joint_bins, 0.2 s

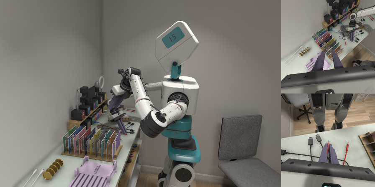R joints 72 29 -96 66 112 -89 -124, 412 -152 17, -53 22 -82, 38 93 1, 7. L joints 97 72 -59 130 101 -85 27, 408 212 370, 47 -33 -82, -57 -82 0, 30. Torso joints 394. Base. Camera 128 1218 767, 12 -95 -29, -99 -14 5

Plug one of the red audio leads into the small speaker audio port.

129 130 129 131 129 128 131 0 128 128 128 128 128 128 128 60 128 128 128 128
